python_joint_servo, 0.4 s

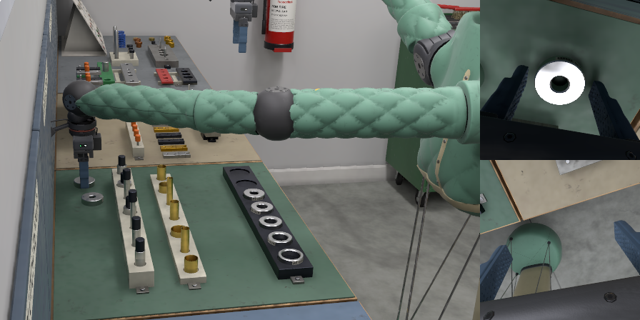R joints -19 124 27 118 -60 79 -141, 623 -401 305, 0 0 -100, 0 -100 0, 110. L joints 87 -7 -93 27 -90 85 -141, 1046 -108 20, 0 0 -100, 9 -100 0, 66. Torso joints 609. Base. Camera 921 1614 737, -14 -92 -36, -99 14 5
right.servo_j([-0.333, 2.168, 0.474, 2.061, -1.043, 1.373, -2.462])
right.gripper.move(0.110)
left.servo_j([1.510, -0.114, -1.615, 0.477, -1.564, 1.491, -2.461])
left.gripper.move(0.066)
torso.move(0.609)
base.move(0.000, 0.000, 0.000)

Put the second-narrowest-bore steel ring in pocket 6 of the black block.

left.servo_j([1.509, -0.111, -1.616, 0.484, -1.565, 1.489, -2.457])
base.move(0.000, 0.000, 0.001)
